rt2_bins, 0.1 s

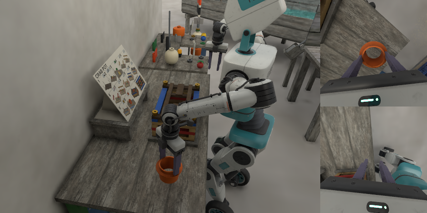R 280 -175 228, 0 0 -100, -99 -14 0, 44. L 157 613 145, 0 1 -100, -91 41 0, 84. Base. Camera -157 1178 900, 43 -69 -58, -85 -53 -1

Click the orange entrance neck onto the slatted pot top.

0 128 128 128 128 128 128 167 135 110 141 128 128 128 116 128 128 128
